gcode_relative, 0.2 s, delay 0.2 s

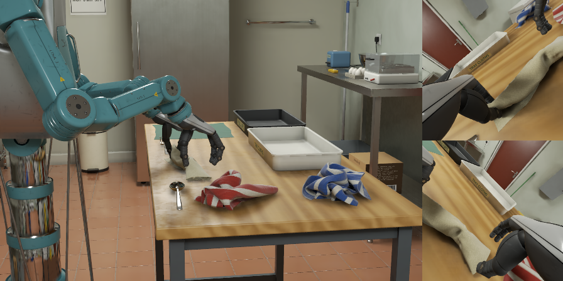R 461 -115 52, -2 5 -100, 97 23 0, 59, tips 15 10 124, 21 84 126, 4 84 125. L 414 109 18, 0 -7 -100, -99 -10 0, 0, tips 14 -36 125, 17 -50 125, 4 -48 126. Base. Camera 292 -1652 437, 13 97 -21, 99 -13 -1

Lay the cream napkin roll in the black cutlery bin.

T1 G91 G1 X0.8 Y0.6 Z-8.2 A-0.4 B0.6 C-2.1 S52.4
T1 M100 (thumb) 0.1 0.1 0.0
T1 M100 (index) 0.0 -0.5 0.0
